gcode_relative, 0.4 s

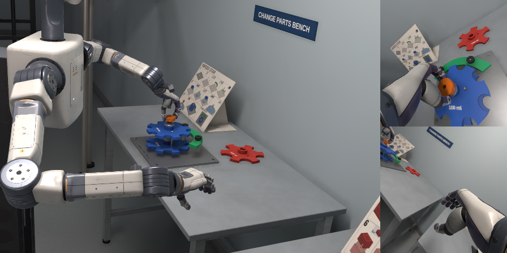R 559 -320 214, 31 40 -86, 53 68 50, 56, tips 15 11 125, 21 82 126, 4 82 125, -12 83 122, -27 85 109. L 420 460 170, 0 2 -100, -68 -74 -1, 45, tips 14 -17 124, 23 -76 125, 6 -76 125, -10 -43 56, -22 -42 51. Base. Camera 548 -1542 887, -2 94 -35, 100 5 8

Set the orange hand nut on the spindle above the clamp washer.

T2 G91 G1 X-1.0 Y-0.1 Z-0.3 A0.1 B0.0 C-4.4 S30.0
